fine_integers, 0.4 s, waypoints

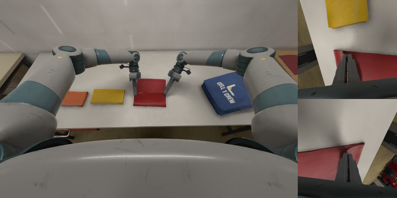R 535 -127 873, -51 38 -77, -83 1 55, 2. L 527 102 868, -55 1 -83, 83 -1 -55, 4. Base. Head 0 62. Camera 122 -1 1546, 47 0 -89, 0 -100 0
53462,-12685,87287,18731,-21314,-9920,244,52736,10186,86778,-19021,-18720,5650,355,0,0,0,-5,10818

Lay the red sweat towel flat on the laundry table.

54581,-12752,85512,18503,-21194,-10103,24,53678,10134,85355,-18915,-18606,5797,121,3,17,1,-7,10814
